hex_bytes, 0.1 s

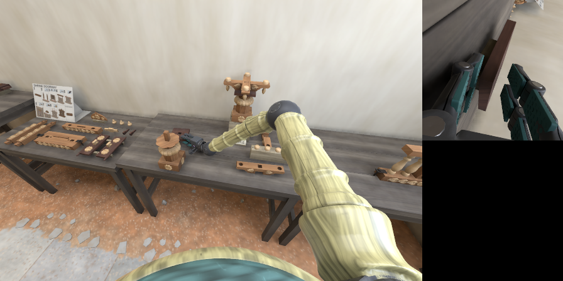R -177 714 829, -74 20 65, -15 -98 14, 35. Base. Head -11 41. Camera 737, 0 66 75, 100 0 0

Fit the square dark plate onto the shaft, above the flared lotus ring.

7FF81E7FF8128037F1C7E800800800800800
